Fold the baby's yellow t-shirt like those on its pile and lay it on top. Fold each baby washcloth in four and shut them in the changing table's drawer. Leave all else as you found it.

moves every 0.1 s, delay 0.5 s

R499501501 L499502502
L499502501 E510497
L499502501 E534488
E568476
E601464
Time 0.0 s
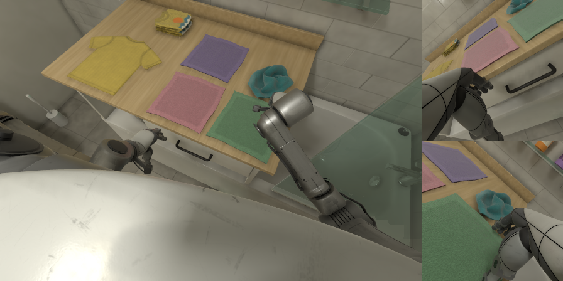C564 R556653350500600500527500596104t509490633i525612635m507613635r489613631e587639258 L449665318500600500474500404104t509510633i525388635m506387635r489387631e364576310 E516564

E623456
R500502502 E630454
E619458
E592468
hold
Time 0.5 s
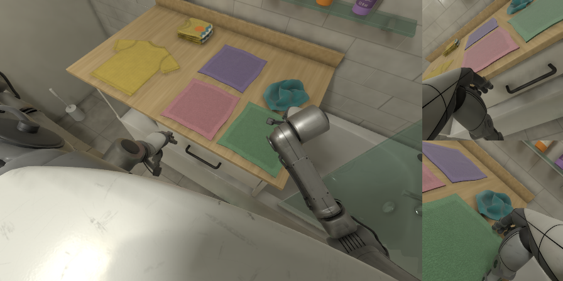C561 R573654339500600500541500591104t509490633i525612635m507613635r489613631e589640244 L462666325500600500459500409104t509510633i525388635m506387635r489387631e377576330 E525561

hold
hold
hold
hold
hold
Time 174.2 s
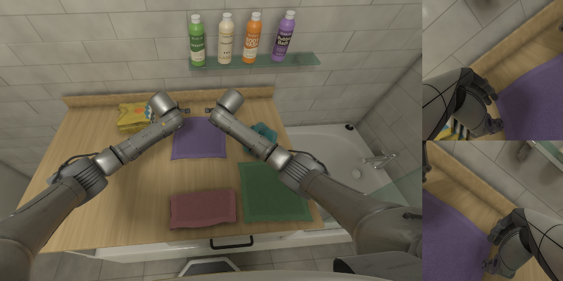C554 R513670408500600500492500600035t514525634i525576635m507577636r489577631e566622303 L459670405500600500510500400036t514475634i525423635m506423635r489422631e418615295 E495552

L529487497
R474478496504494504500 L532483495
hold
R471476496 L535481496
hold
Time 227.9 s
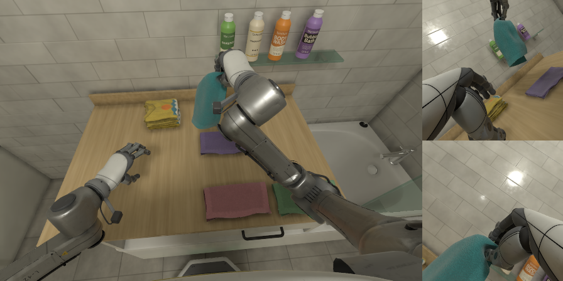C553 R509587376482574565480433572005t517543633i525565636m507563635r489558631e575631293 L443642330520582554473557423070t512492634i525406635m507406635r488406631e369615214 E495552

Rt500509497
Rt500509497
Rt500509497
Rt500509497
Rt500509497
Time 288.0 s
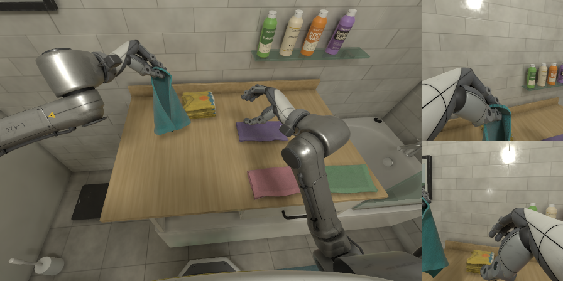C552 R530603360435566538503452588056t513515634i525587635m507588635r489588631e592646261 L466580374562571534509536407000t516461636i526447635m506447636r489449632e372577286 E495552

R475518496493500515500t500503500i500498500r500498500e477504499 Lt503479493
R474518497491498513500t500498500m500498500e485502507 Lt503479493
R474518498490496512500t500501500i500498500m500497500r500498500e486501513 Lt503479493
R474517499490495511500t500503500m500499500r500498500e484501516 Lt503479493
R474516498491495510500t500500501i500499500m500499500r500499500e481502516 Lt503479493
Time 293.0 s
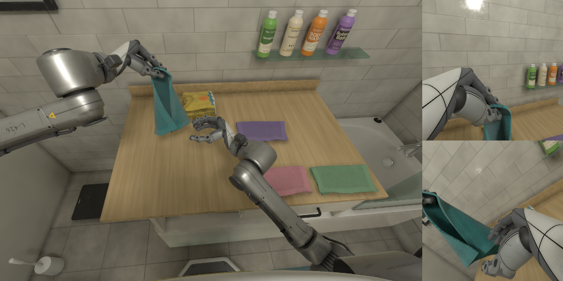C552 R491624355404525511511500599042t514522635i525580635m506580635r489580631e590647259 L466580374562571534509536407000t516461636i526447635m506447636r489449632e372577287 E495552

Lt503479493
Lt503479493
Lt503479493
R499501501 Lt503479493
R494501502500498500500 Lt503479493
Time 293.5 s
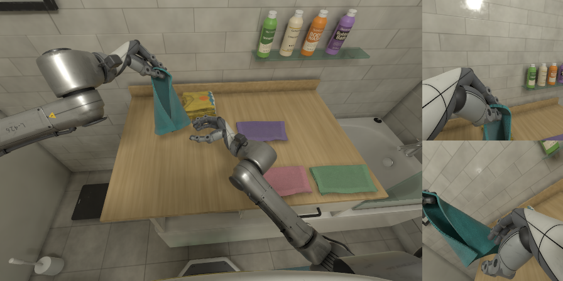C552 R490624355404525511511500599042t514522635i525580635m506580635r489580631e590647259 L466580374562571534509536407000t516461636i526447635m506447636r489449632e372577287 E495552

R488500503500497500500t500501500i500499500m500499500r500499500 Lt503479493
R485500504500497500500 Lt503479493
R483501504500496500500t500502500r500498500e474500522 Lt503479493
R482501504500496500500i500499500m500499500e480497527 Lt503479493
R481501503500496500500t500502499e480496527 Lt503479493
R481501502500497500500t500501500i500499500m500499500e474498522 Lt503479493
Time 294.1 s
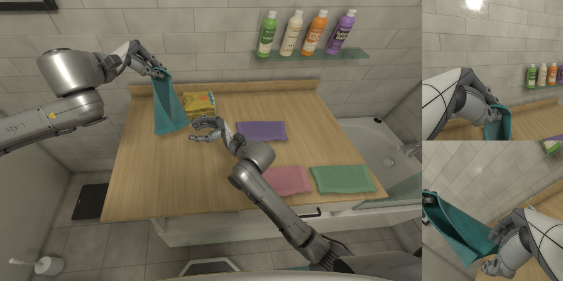C552 R489623356404525510510500599042t514522635i525580635m506580635r489580631e589647260 L466580374562571534509536407000t516461636i526447635m506447636r489449632e372577287 E495552

R481502501500497500500i500499500m500499500r500499500e468500516 Lt503479493
R482502500i500499500e465502512 Lt503479493
R483503499500498500500t500501500i500499500m500499500e466502510 Lt503479493
R485503499 Lt503479493
R490503499501499500500 Lt503479493
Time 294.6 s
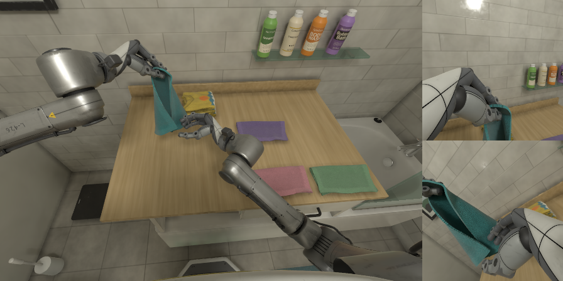C552 R479623358403525503504500600038t514524634i525578635m506578635r489578631e587645269 L466580374562571534509536407000t516461636i526447635m506447636r489449632e372577287 E495552

R496502499 Lt503479493
Lt503479493
Lt503479493
Lt503479493
Lt503479493
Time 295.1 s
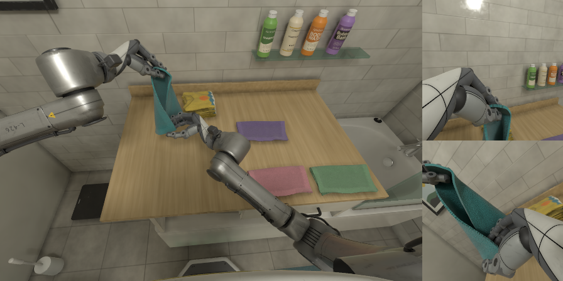C552 R469624358403526500500501600036t514525634i525577635m506577635r489577631e581645274 L466580374562571534509536407000t516461636i526447635m506447636r489449632e373577287 E495552

Lt503479493
Lt503479493
Lt503479493
Lt503479493
Lt503479493
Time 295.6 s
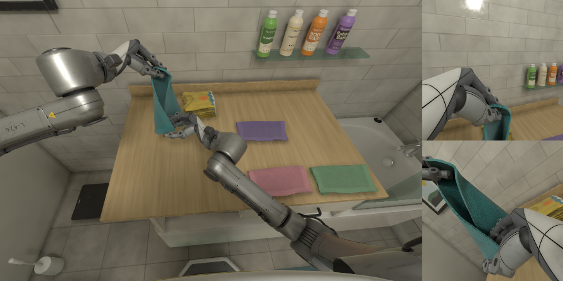C552 R468624358403526499499500600036t514525634i525577635m506577635r489577631e580645274 L466580374562571534509536407000t516461636i526447635m506447636r489449632e372577287 E495552

Lt503479493
Lt503479493
Lt503479493
Lt503479493
Lt503479493
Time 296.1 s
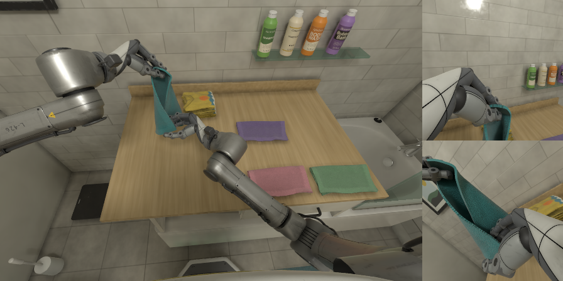C552 R468624358403526499499500600036t514525634i525577635m506577635r489577631e580645273 L466580374562571534509536407000t516461636i526447635m506447636r489449632e373577287 E495552

Lt503479493
Lt503479493
Lt503479493
R502501500t500502500i500497500m500497500r500497500 Lt503479493
R502501501t500505499i500498500m500499500r500494500 Lt503479493
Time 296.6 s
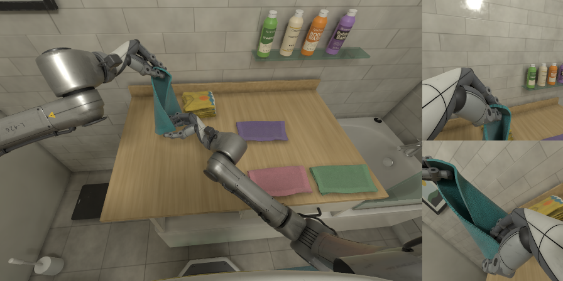C552 R468624358403526499499500600036t514525634i525577635m506577635r489577631e580645273 L466580374562571534509536407000t516461636i526447635m506447636r489449632e373577287 E495552

R502501502t500501500i500499500r500499500 Lt503479493
Rt501503500i500497500m500497500r500498500 Lt503479493
R502502501t501504500i500495500m500495500r500496500 Lt503479493
R502502502m500495500 Lt503479493
R502501502t501504500i500495500m500495500r500495500 Lt503479493
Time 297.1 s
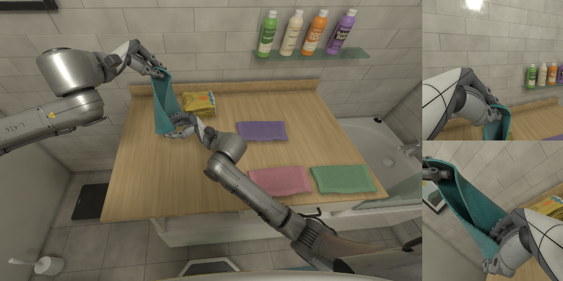C552 R468624358403526499499500600035t514525634i525576635m506576635r489577631e580645274 L466580374562571534509536407000t516461636i526447635m506447636r489449632e372577287 E495552

R502501502t501503500i500496500m500496500r500497500 Lt503479493
R502501502t500503500i500495500m500495500r500495500 Lt503479493
Rt501503500i500496500m500496500 Lt503479493
R503501501t501504500i500495500m500495500r500495500 Lt503479493
R503501502i500496500m500496500 Lt503479493
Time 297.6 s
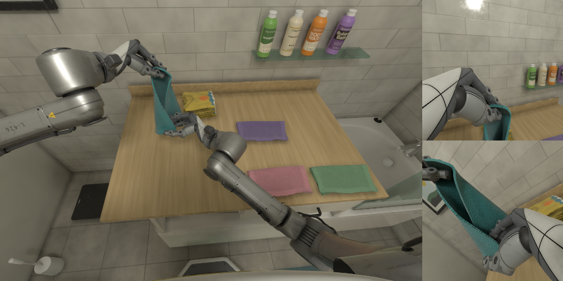C552 R468624359403526499499500600024t515531634i525571635m506571635r489570631e580645274 L466580374562571534509536407000t516461636i526447635m506447636r489449632e372577287 E495552

Rt501504500i500495500m500495500r500495500 Lt503479493
Rt501504500i500495500m500495500r500494500 Lt503479493
Ri500495500m500495500r500494500 Lt503479493
Rt501504501i500494500m500495500r500494500 Lt503479493
Rt501504500i500494499m500495499r500494500 Lt503479493
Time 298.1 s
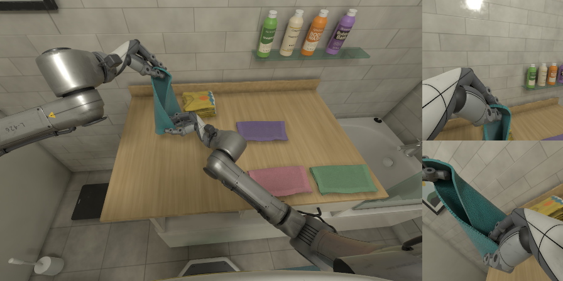C552 R468624360403526499499500600012t516536634i525564635m506564635r489564632e580645275 L466580374562571534509536407000t516461636i526447635m506447636r489449632e373577287 E495552

Rt501506500i500494499m500494500 Lt503479493
Ri499496499m500497499 Lt503479493
Rt501510497i498494498m500497498 Lt503479493
Rt502517495i497490497m500495497 Lt503479493
Rt502520493i497488496m500493497 Lt503479493
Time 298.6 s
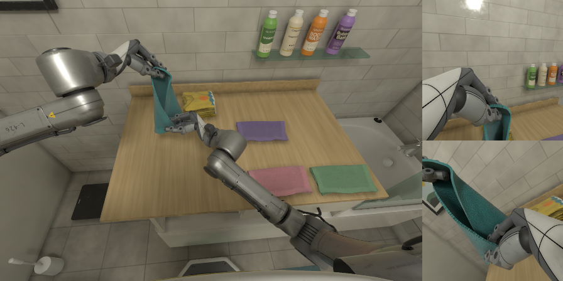C552 R468624360403526499499500600001t517540635i525557636m506557636r489556632e580644276 L466580374562571534509536407000t516461636i526447635m506447636r489449632e373577287 E495552

Rt502520493 Lt503479493
Rt502520493m499493497 Lt503479493
Rt502520493 Lt503479493
Rt502520493 Lt503479493
Rt502520494 Lt503479493
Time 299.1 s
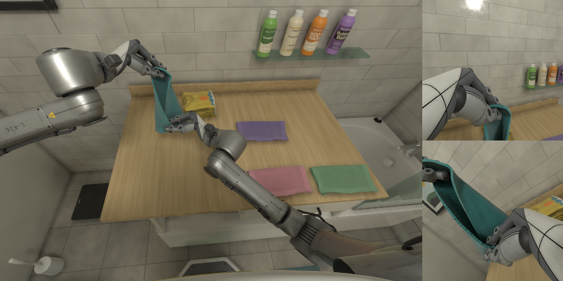C552 R468624360403526499499500600000t517540636i525555636m507556636r489551632e580644275 L466580374562571534509536407000t516461636i526447635m506447636r489449632e372577287 E495552

Rt502520494 Lt503479493
Rt502520493 Lt503479493
R501501500t502520493 Lt503479493
Rt502520493 Lt503479493
Rt502520493 Lt503479493
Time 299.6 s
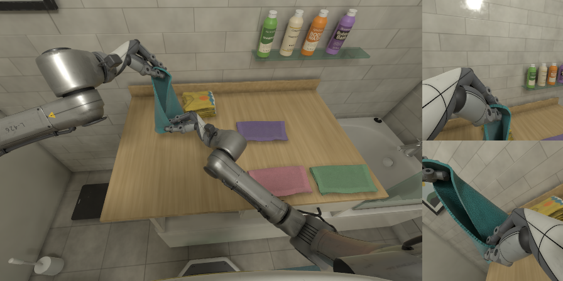C552 R468624360403526499499500600000t517541636i526555636m507555637r489551632e580644275 L466580374562571534509536407000t516461636i526447635m506447636r489449632e372577287 E495552

R502501499t502520493 Lt503479493
Rt502520493 Lt503479493
Rt502520493 Lt503479493
R507499499502500498500t502520493 L502501499499498499500t503479493
R513498499504500496500t502520493 L501502498498495499500t503479493
R518497498505500495500t502520493 L500503498498493499500t503479493
R520496498506501494500t502520493 L501503498498493498500t503479493
R520496498507501493500t502520493 L501504497497492498500t503479493
R520496498507501493500t502520493 L500504496497492498500t503479493
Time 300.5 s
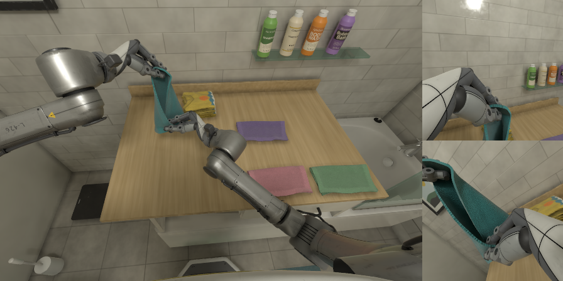C552 R468624360403526499499500600000t517541636i526555636m507555637r489551632e579645276 L466580374562571534509536407000t516461636i526447635m506447636r489449632e373577287 E495552

R520496497508501493500t502520493 L499505496497491498500t503479493
R520495497508501492500t502520493 L500505496497491498500t503479493
R521496498508501492500t502520493 L501506495497490498500t503479493
R521496498508501492500t502519493 L501507495497490498500t503479493
R521495498509501492500t502519493e500496510 L501508495497490498500t503479493
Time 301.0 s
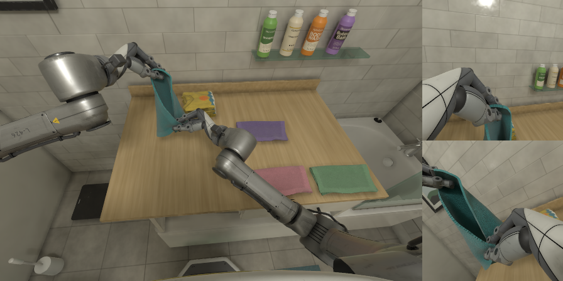C552 R476622360407536504500489599000t517541636i526555636m507555637r489551632e586643276 L465581373560570538522532408000t516461636i526447635m506447636r489449632e374580287 E495552

R520495497509501491500t502519493 L500507495497490498500t503479493
R519495497509501491500t502520493 L501508494496489498500t503479493
R518496498509501491500t502520493 L500509494496489497500t503479493
R517496498508501491500t502519493 L501510493497489497500t503479493
R516496498508502490500t502519493 L501510493497488497500t503479493e491507484
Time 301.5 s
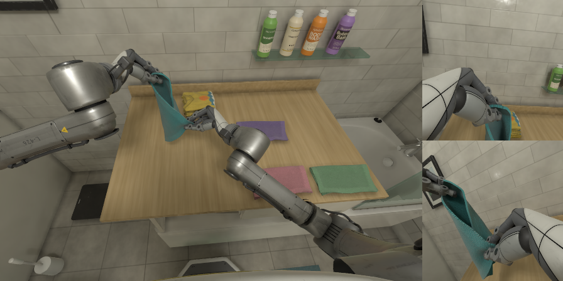C552 R486619359413548511499475597000t517541636i526555636m507555637r489551632e595641275 L463584372556570545538526411000t516461636i526447635m506447636r489449632e377585289 E495552

R515496498507504491500t502519493 L502511492498488496500t503479493
R515496499505505491500t502519493 L502511492499487496500t503479493
R514496499505505491500t502519493 L502513491499487496500t503479493
R514495499505504491500t502519493 L502513491499487496500t503479493
R513497499505504492500t502519493 L502515491498487496500t503479493
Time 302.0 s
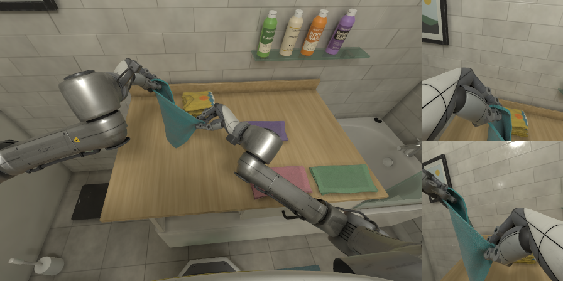C552 R494617358422559521496461592000t517541635i526555636m507555637r489551632e603638276 L462588369550570551555519419000t516461636i526447635m506447636r489449632e381590291 E495552

R512497498505505492500t502519493 L503515490498488496500t503479493
R511497498504505492500t502519493 L503515490499488496500t503479493e494514482
R511497498504504492500t502519493 L503516489499488496500t503479493e494514481
R510497499504504492500t502519493 L503516489499488496500t503479493e495515481
R510498500504504493500t502519493 L503516489499489496500t503479493e495515480
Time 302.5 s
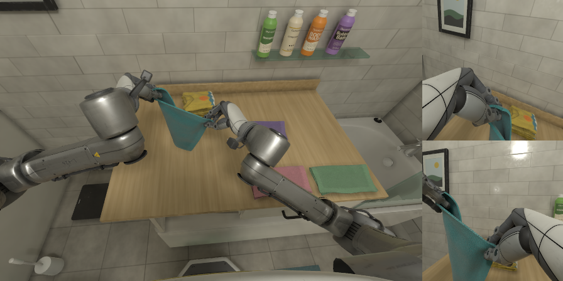C552 R501614358435568533496453588000t517541635i526555636m507555637r489551632e606637277 L461593365543567560573512433000t516461636i526447635m506447636r489449632e389599294 E495552

R508498500504504493500t502519493 L503516490499489497500t503479493
R507498499504504493500t502519493 L503515490499490497500t503479493e498520477
R506498499504504493500t502519493 L504515490499491497500t503479493e504529471
R506499499504504494500t502519493 L504514491500491497500t503479493e524549457
R506499500503503494500t502519493 L503514491500491497500t503479493e531552452
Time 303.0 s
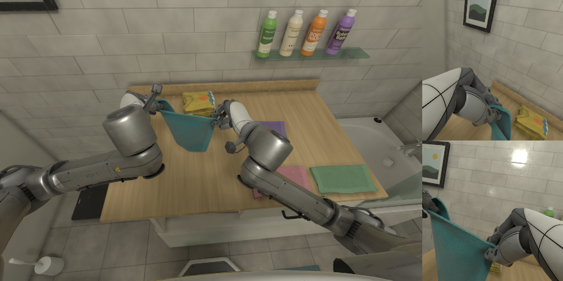C552 R506613358448573544495447584000t517541635i526555636m507555637r489551632e606636278 L461601360535565567586505450000t516461636i526447635m506447637r489449632e397608294 E495552

R506499500503503495500t502519493 L501514491499491498500t503479493e524540456
Rt502519493 L502509494t503479493e505520470
Rt502519493 Lt503479493
Rt502519493 L501502499500499500500t503479493
Rt502519493 Lt503479493
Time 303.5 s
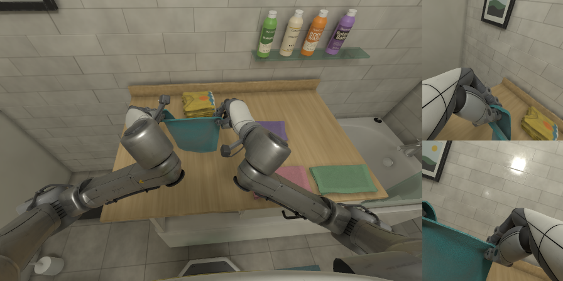C552 R509611358460576552494441581000t517541635i526555636m507555637r489551632e605636280 L462608355528564571593499464000t516461636i526447635m506447637r489449632e411623288 E495552

R503501499500500500500t502519493 Lt503479493
Rt502519493 Lt503479493
Rt502519493 Lt503479493
Rt502519493 Lt503479493
Rt502519493 Lt503479493
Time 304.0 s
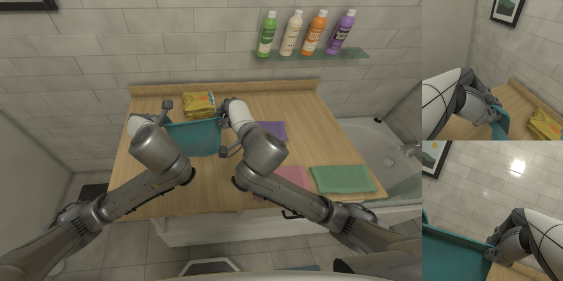C552 R510611359464576554494440580000t517541635i526555636m507555637r489551632e604636281 L462611354524564573596498470000t516461636i526447635m506447637r489449632e422634280 E495552

Rt502519493 Lt503479493
Rt502519493 Lt503479493
Rt502519493 Lt503479493
Rt502519493 Lt503479493
Rt502519493 Lt503479493
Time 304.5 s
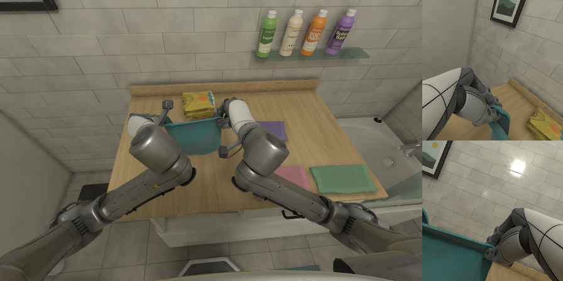C552 R510610358464576554493440580000t517541635i526555636m507555637r489551632e604636281 L462611354524564573596498470000t516461636i526447635m506447637r489449632e422634280 E495552

Rt502519493 Lt503479493
Rt502519493 Lt503479493
Rt502519493 Lt503479493
Rt502519493 Lt503479493
Rt502519493 Lt503479493
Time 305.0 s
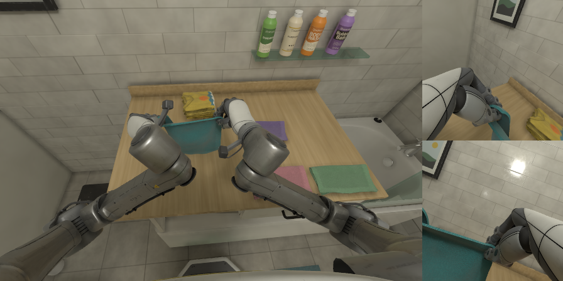C552 R510610358464576554493440580000t517541635i526555636m507555637r489551632e604636281 L462611354524564573596498470000t516461636i526447635m506447637r489449632e422634280 E495552

Rt502519493 Lt503479493
Rt502519493 Lt503479493
Rt502519493 Lt503479493
Rt502519493 Lt503479493
Rt502519493 Lt503479493
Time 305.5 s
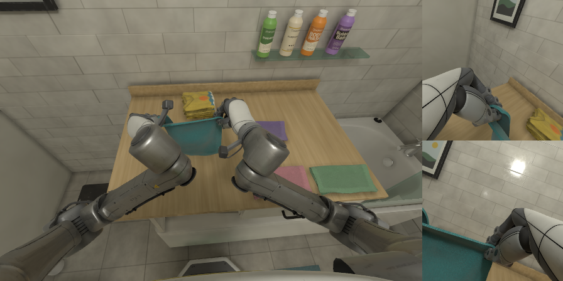C552 R510610358464576554493440580000t517541635i526555636m507555637r489551632e604636281 L462611354524564573596498470000t516461636i526447635m506447637r489449632e422634280 E495552

Rt502519493 Lt503479493
Rt502519493 Lt503479493
Rt502519493 Lt503479493
Rt502519493 Lt503479493
Rt502519493 Lt503479493
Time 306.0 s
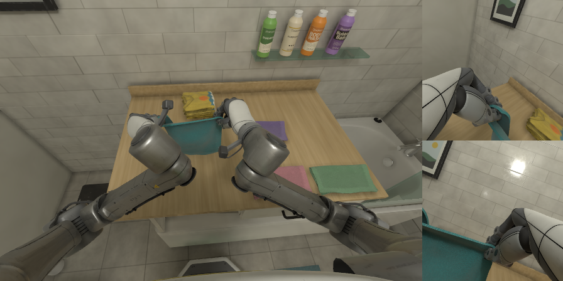C552 R510610358464576554493440580000t517541635i526555636m507555637r489551632e604636281 L462611354524564573596498470000t516461636i526447635m506447637r489449632e422634280 E495552

Rt502519493 Lt503479493
Rt502519493 Lt503479493
Rt502519493 Lt503479493
Rt502519493 Lt503479493
Rt502519493 Lt503479493
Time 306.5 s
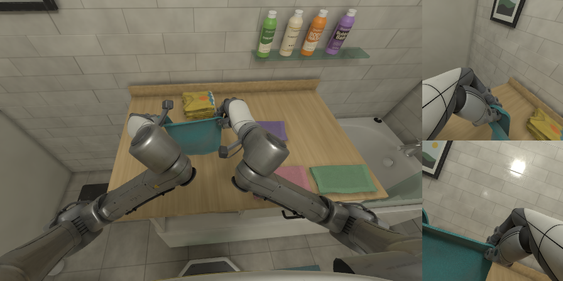C552 R510610358464576554493440580000t517541635i526555636m507555637r489551632e604636281 L462611354524564573596498470000t516461636i526447635m506447637r489449632e422634280 E495552

Rt502519493 Lt503479493
Rt502519493 Lt503479493
Rt502519493 Lt503479493
Rt502519493 Lt503479493
Rt502519493 Lt503479493
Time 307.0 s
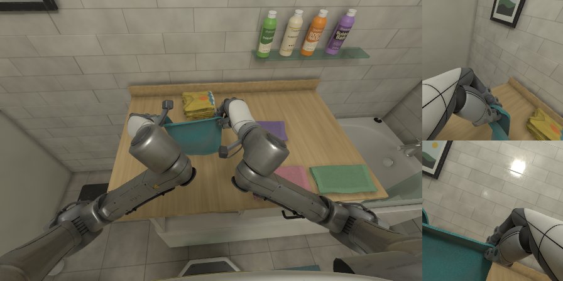C552 R510610358464576554493440580000t517541635i526555636m507555637r489551632e604636281 L462611354524564573596498470000t516461636i526447635m506447637r489449632e422634280 E495552

Rt502519493 Lt503479493
Rt502519493 Lt503479493
Rt502519493 Lt503479493
Rt502519493 Lt503479493
Rt502519493 Lt503479493
R502502500t502519493 L501501500t503479493
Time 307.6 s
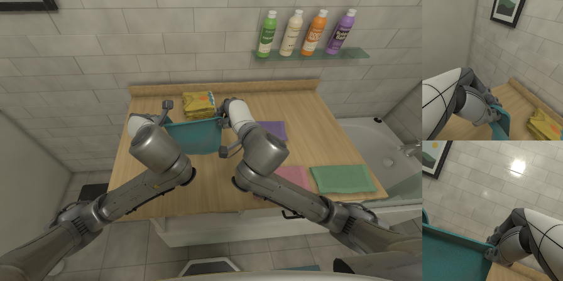C552 R510610358464576554493440580000t517541635i526555636m507555637r489551632e604636281 L462611354524564573596498470000t516461636i526447635m506447637r489449632e422634280 E495552

R501502500t502519493 L500501500t503479493 B500499500
R499502500t502519493 L498501500t503479493 B499497500
R498501501t502519493 L497501500t503479493 B499495500
R498501500t502519493e475501518 L496500500t503479493 B499494500
R497501500t502519493 L495500500t503479493 B499493500
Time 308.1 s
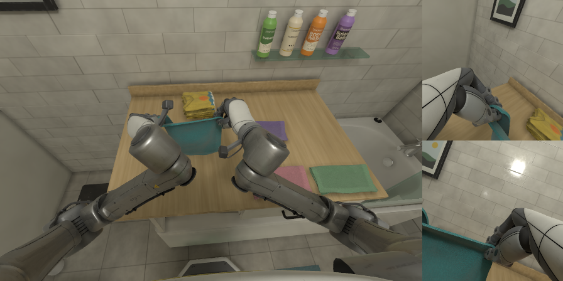C552 R510610358464576554493440580000t517541635i526555636m507555637r489551632e604636281 L462611354524564573596498470000t516461636i526447635m506447637r489449632e422634280 E495552

R495502501t502519493 L493501500t503479493 B498492500
R492502501t502519493 L492501500t503479493 B498490500
R491501501t502519493 L490501500t503479493 B498489501
R491501501t502519493 L490501501t503479493 B498487501
R490502502t502519493 L489501501t503479493e469497479 B497487500
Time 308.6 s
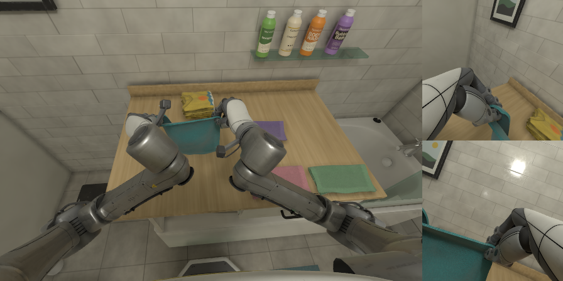C552 R508610359464576554494440580000t517541635i526555636m507555637r489551632e603636282 L460610354524564573595498470000t516461636i526447635m506447637r489449632e421634280 E495552

R489502501t502519493 L488501501t503479493e468496479 B497486500
R488501501t502519493 L487500501t503479493e468496478 B497485500
R487501501t502519493 L486501501t503479493e469497477 B497484501
R487501502t502519493 L486501502500501500500t503479493 B497483500
R487502502t502519493 L485501502t503479493 B497483500
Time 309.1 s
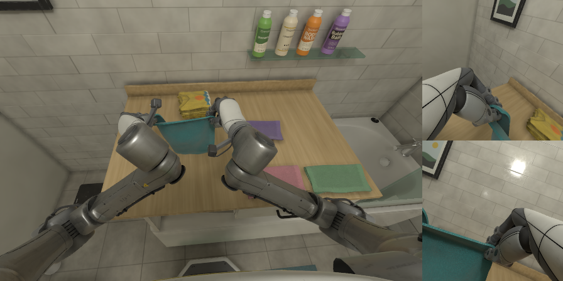C552 R503610359464576554493440580000t517541635i526555636m507555637r489551632e598636285 L455611355524564573595498470000t516461636i526447635m506447637r489449632e417634277 E495552

R486501501t502519493 L485500501t503479493 B497483500
R486501501t502519493e463498517 L485500501t503479493 B497483501
R485500501t502519493e463497517 L485501501t503479493 B496482501
R485501502500501500500t502519493e463497515 L484501501t503479493 B496482500
R486501502t502519493 L485501501t503479493 B496483500
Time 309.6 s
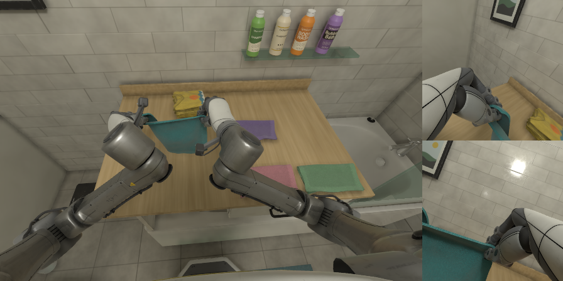C552 R496611360464576554494440580000t517541635i526555636m507555637r489551632e591637287 L448611356525564572595498470000t516461636i526447635m506447637r489449632e410632274 E495552

R486501501t502519493 L486500501t503479493 B497483500
R486501501t502519493 L485501502t503479493e472492474 B497483501
R485502502t502519493 L484502502t503479493e472492474 B497482500
R483502502t502519493 L482503502t503479493e474492475 B497480500
R482502501t502519493 L482503500t503479493 B497480500
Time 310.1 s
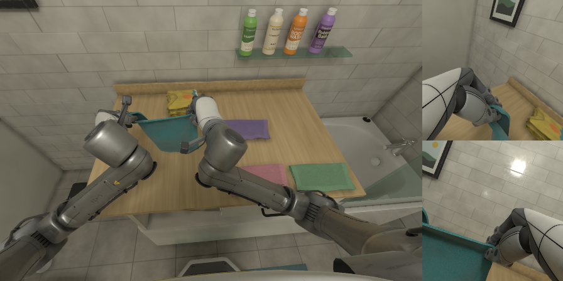C552 R487611361465576555494440580000t517541635i526555636m507555637r489551632e583637291 L439611356525564572595497470000t516461636i526447635m506447637r489449632e404631269 E495552

R482502499t502519493 L482502499t503479493 B497482500
R480502498t502519493 L480503498t503479493 B497486500
R479501499t502519493 L479503499t503479493 B498490501
R483501500t502519493 L482503500t503479493 B498493501
R490501501t502519493 L489501501t503479493 B498494500
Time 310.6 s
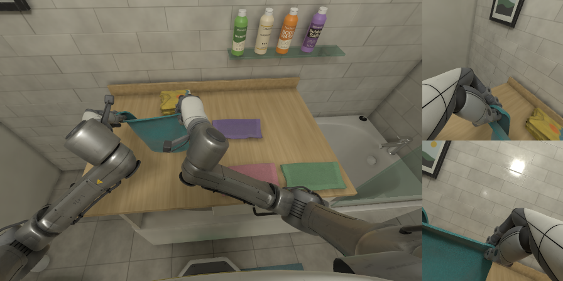C552 R476611362465576555495440580000t517541635i526555636m507555637r489551632e569638293 L428611358525565572595498469000t516461636i526447635m506447637r489449632e392629263 E495552

R496501501t502519493 L495500501t503479493 B499494500
R499500500t502519493 L498499499t503479493 B499494500
R499500499t502519493e496496506 L498500499t503479493 B499495500
R497501499t502519493 L496501499t503479493 B499496500
Rt502519493 Lt503479493e495495502
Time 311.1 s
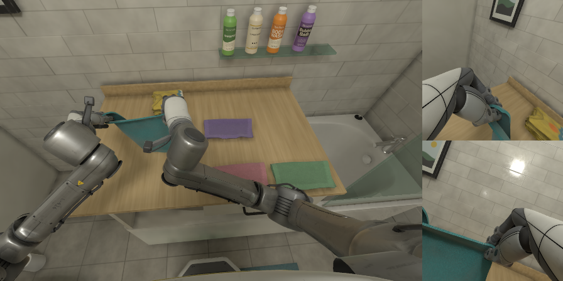C552 R465612362465576555494440580000t517541635i526555636m507555637r489551632e556637295 L417612358525564572595497470000t516461636i526447635m506447637r489449632e383627256 E495552

Rt502519493 Lt503479493
R501500499t502519493 Lt503479493
Rt502519493 L501500499t503479493
Rt502519493 Lt503479493
Rt502519493 Lt503479493
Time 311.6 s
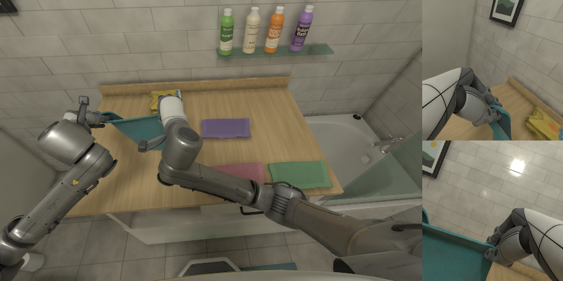C552 R462612363465576555494440580000t517541635i526555636m507555637r489551632e554636295 L414611358525564572595497470000t516461636i526447635m506447637r489449632e381627254 E495552

Rt502519493 Lt503479493
Rt502519493 Lt503479493
Rt502519493 Lt503479493
Rt502519493 Lt503479493
Rt502519493 Lt503479493
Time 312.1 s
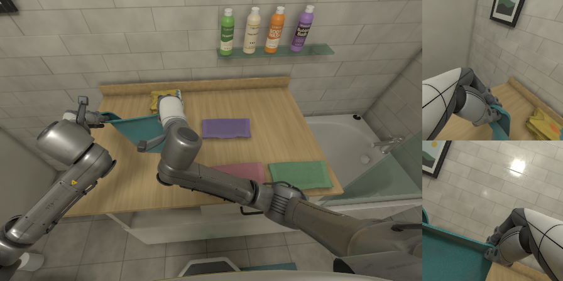C552 R462612363465576555494440580000t517541635i526555636m507555637r489551632e554636295 L414612358525564572595497470000t516461636i526447635m506447637r489449632e381626254 E495552

Rt502519493 Lt503479493
Rt502519493 Lt503479493
Rt502519493 Lt503479493
Rt502519493 Lt503479493
Rt502519493 Lt503479493
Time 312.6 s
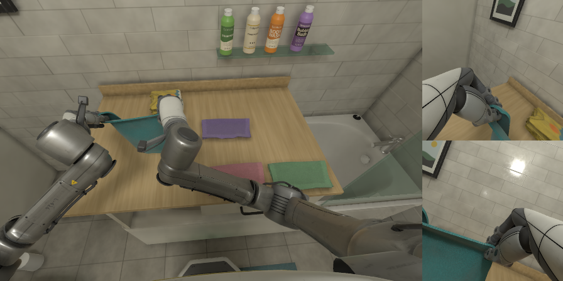C552 R462612363465576555494440580000t517541635i526555636m507555637r489551632e554636295 L413612358525564572595497470000t516461636i526447635m506447637r489449632e381626254 E495552

Rt502519493 Lt503479493
Rt502519493 Lt503479493
Rt502519493 Lt503479493
R501501499t502519493 L501501499500498499500t503479493
Rt502519493e503495508 L501501498500496496500t503479493
